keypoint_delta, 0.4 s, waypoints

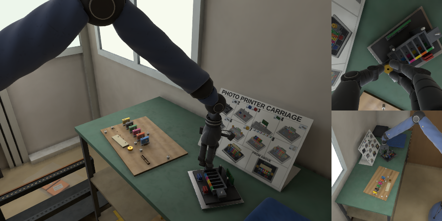R 173 665 805, -1 100 0, -48 0 -88, 11, tips 0 -17 175, 15 15 176, -15 17 177. Base. Camera 736, 0 47 88, 100 1 0

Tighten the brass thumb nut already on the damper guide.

R502500498505500478495500522t500520491i500488495m500485494 B500500500
